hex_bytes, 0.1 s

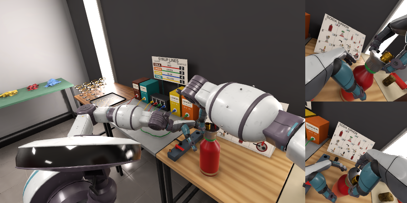R 216 456 628, -2 100 2, 86 0 51, 77, tips 21 9 153, 30 107 155, 6 107 154. L 188 561 658, 55 49 -68, -77 -1 -64, 111, tips 21 8 153, 30 -123 155, 6 -124 155. Base. Camera 1577, -5 43 90, 99 11 0

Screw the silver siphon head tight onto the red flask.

80080080080080080059B8008008008008008008008008007FF7F37B680080080011F800800800800800800800800800800800800
